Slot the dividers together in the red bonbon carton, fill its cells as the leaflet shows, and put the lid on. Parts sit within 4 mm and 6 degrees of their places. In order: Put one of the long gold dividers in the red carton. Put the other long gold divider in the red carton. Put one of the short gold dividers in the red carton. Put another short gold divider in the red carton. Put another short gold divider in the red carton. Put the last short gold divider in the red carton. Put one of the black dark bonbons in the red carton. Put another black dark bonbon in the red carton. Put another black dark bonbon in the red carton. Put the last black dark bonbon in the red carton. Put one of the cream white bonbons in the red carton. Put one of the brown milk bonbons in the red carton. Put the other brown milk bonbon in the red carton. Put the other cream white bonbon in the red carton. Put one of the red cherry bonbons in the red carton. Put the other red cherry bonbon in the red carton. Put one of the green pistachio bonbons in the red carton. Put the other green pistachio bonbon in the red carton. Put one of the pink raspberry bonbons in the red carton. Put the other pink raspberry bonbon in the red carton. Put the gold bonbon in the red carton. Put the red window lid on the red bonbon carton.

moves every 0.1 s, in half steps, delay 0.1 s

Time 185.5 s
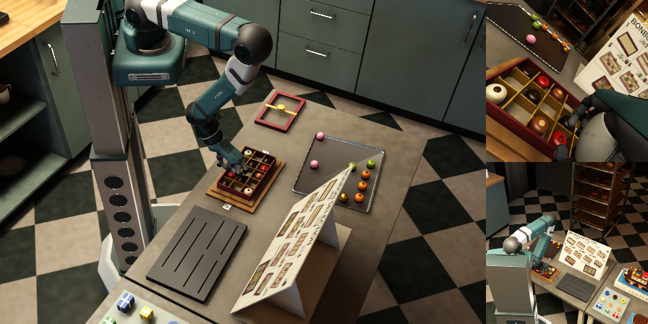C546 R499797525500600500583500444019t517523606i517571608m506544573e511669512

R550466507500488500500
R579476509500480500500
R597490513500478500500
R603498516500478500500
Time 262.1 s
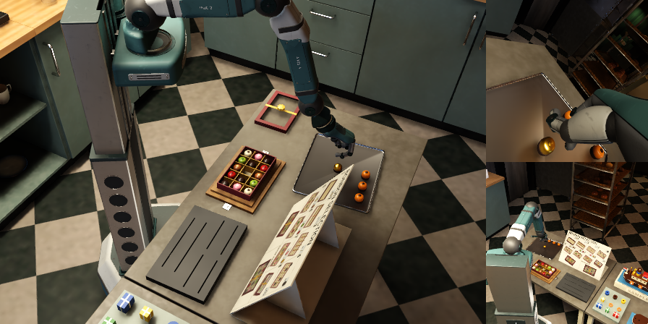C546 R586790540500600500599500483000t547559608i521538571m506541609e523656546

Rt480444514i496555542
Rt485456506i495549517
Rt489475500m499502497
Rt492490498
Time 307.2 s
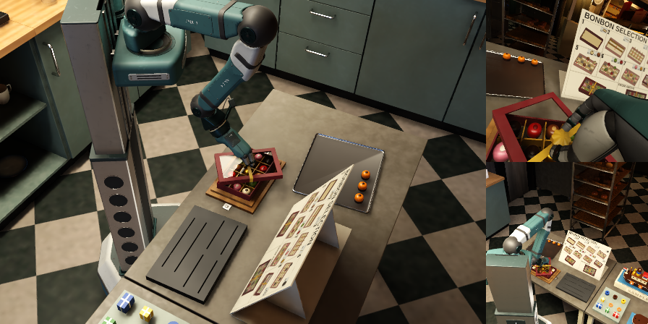C546 R511787529528594520558500419012t515528624i515567625m506544567e514662518

R502500498491484511500
R502498500489478513500
R504498502487476513500
R504498502487474513500
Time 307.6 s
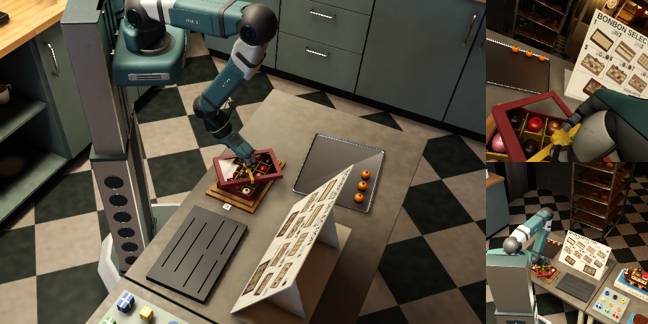C546 R511788528519597517567500426012t515528624i515567625m506544567e514659519

R504498502487474513500t499505499m500500499
R504498502487474513500
R502500502487474511500
R502500502487474509500
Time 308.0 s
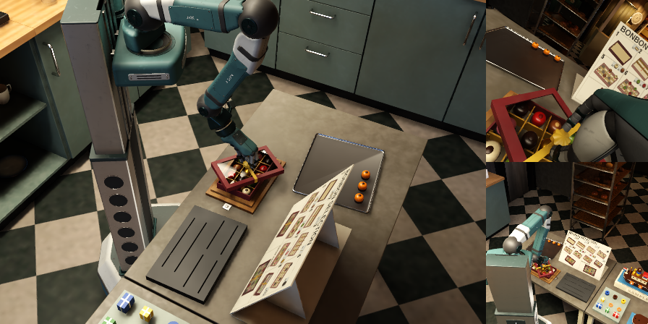C546 R511788528507599509580500440012t515528624i515566625m506544566e514656521

R502500504485474509500
R504498504485474509500
R502500504485474507500
R502500502485474507500
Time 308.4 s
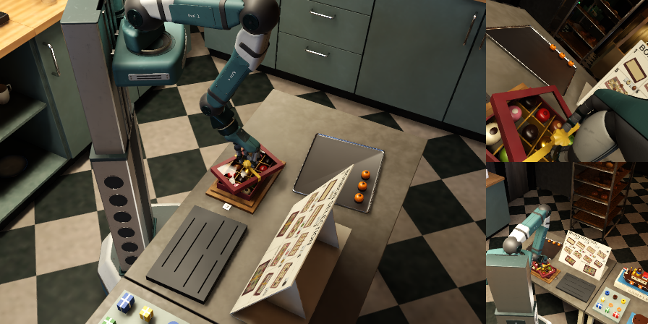C546 R511788529500600499590500457012t514528624i515566625m507544566e515654523

R500500502483474506500
R500500504484474504500
R499500506484474504500
R500500504484476504500
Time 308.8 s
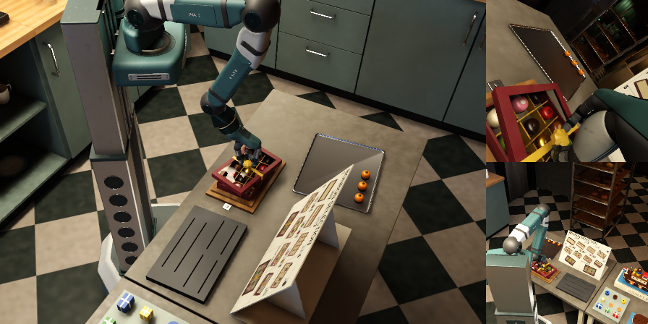C546 R511788529497599486597500475012t514528624i515566625m507544566e516655525

R500500504484476502500
R500500504484476501500
R500502504486480501500
R500502502490486501500
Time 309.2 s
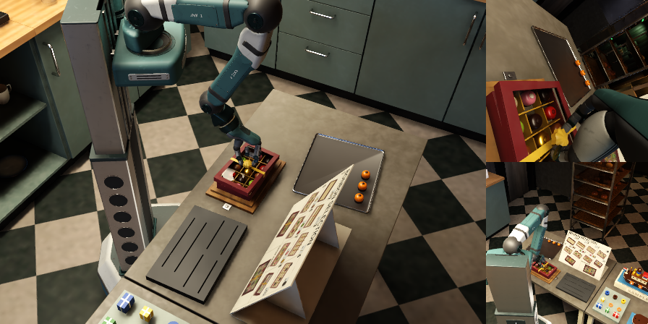C546 R511788529498596473600500493012t514528624i515566625m507544566e517656527

R500500500494492501500
R500498500496496500500
hold
hold
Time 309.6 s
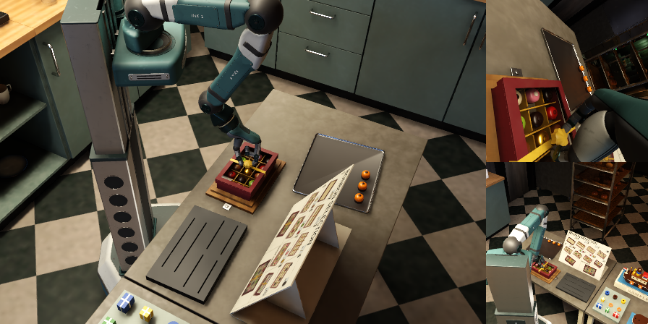C546 R511788529500595468600500500012t515528624i515566625m507544566e518657527

R500504500502502500500
R502508500
R502510498
R500508500
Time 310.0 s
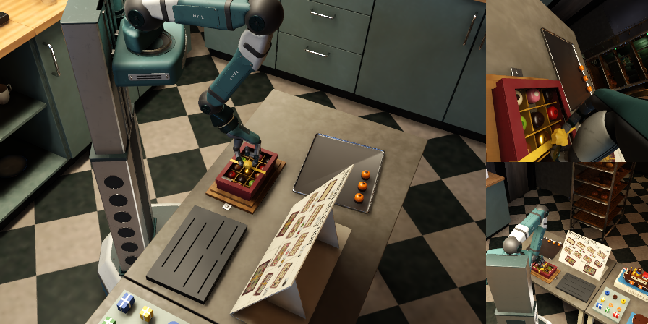C546 R511789529500595468600500500012t515528624i515566625m507544566e518658527

R500504500
R500502500
hold
hold
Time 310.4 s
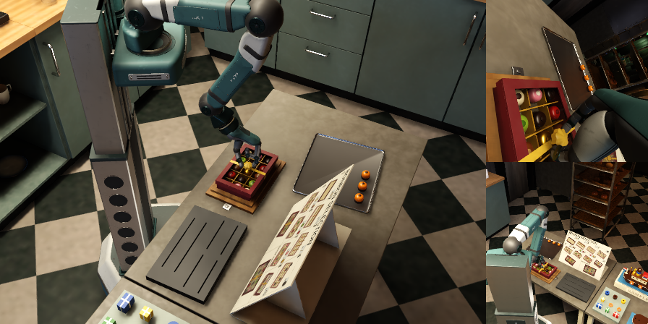C546 R511790529500595468600500500012t515528624i515566625m507544566e518659527

R500504500
R500510500
R500512500
R500510500
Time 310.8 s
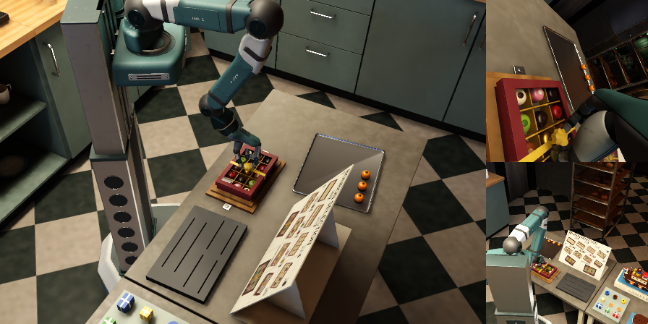C546 R511792529500595468600500500012t515528624i515566625m507544566e518661527

R500506500
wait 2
Rt500503499i500497499
Rt501500500i500500501
Rt500498500i500502500
Rt500496500i500504500
Rt500489500i500511500m500500502
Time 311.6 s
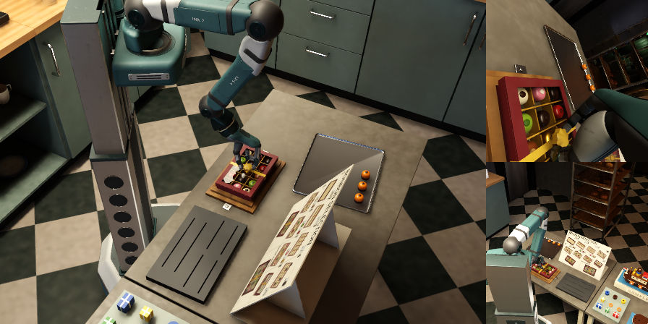C546 R511793529500595468600500500013t514527624i515567626m507544566e518662527

Rt500488500i500513500m500499505
Rt501489500i501513500
Rt501496500i501509499m500500505
Rt501500500m500500504
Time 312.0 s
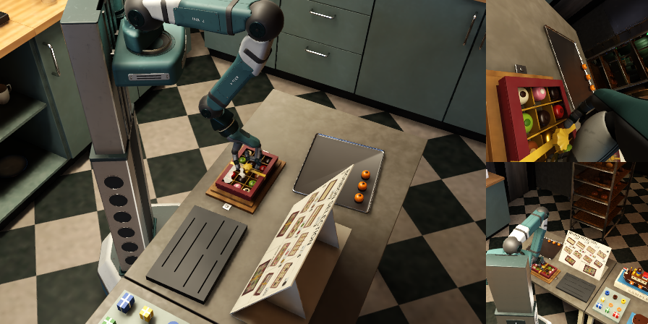C546 R511793529500595468600500500030t514515624i515578625m507543570e518662527

Rt500502500
R500496500t501504500i500499500
R500486500t501510499i500491500m500500499
R500472500t501515498i500484499m500500497
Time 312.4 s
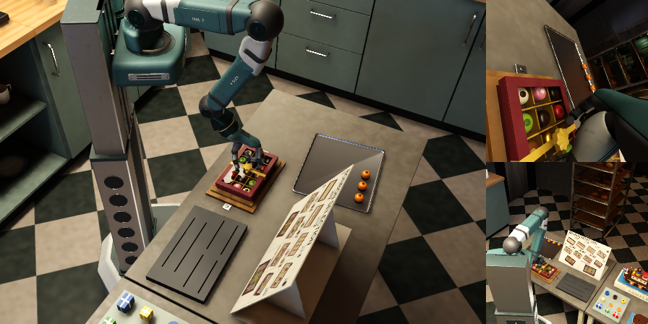C546 R511793529500595468600500500034t515514624i516583625m506543574e518662527

R502454498502502500500t501517497i501482498
R509444495506508499500t499493501i499502501m500500502
R521442486510516497500
R530448479514522497500m500500502
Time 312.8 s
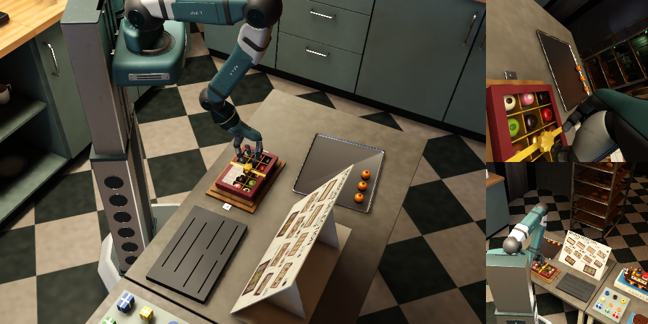C546 R512785529500595469600500498010t516530622i516567624m507543571e516651528

R534456477516524496500i500504500m500500501
R530468483514522495500
R521478486512516497500
R513488491506510499500
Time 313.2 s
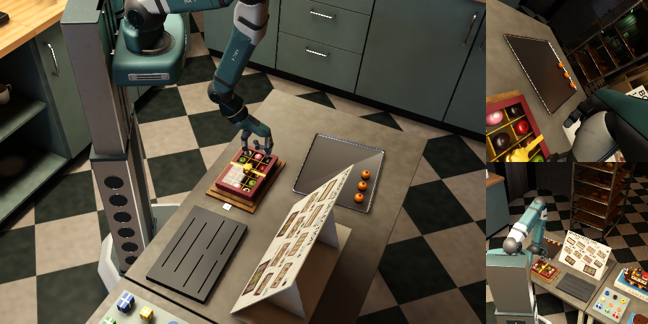C546 R519774525498598481598498481029t515516625i515578625m507543574e511637528

hold
hold
R500500500
hold
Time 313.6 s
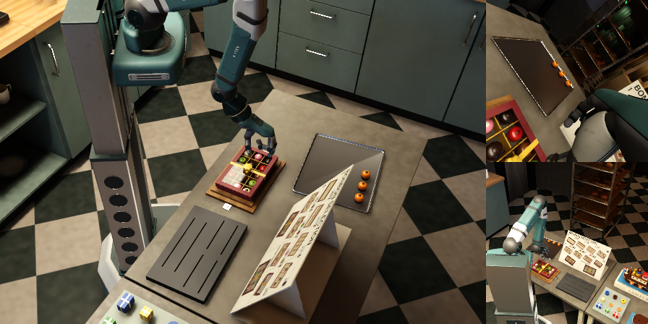C546 R520773524498599484597498476029t515516625i515578625m507543574e509635528

hold
hold
hold
hold
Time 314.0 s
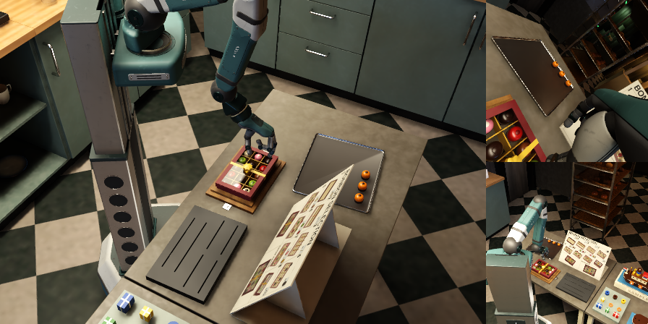C546 R520773524498599484597498476029t515516625i515578625m507543574e509635528

hold
hold
hold
hold
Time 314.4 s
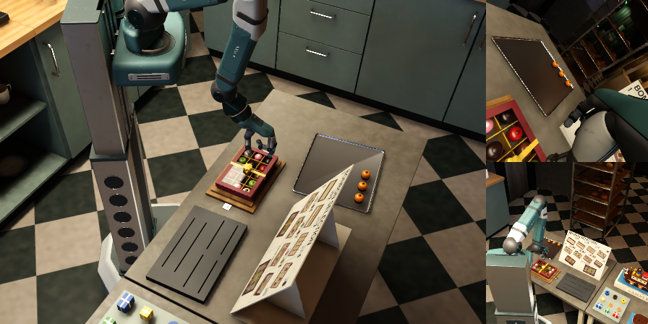C546 R520773524498599484597498476029t515516625i515578625m507543574e509635528

done
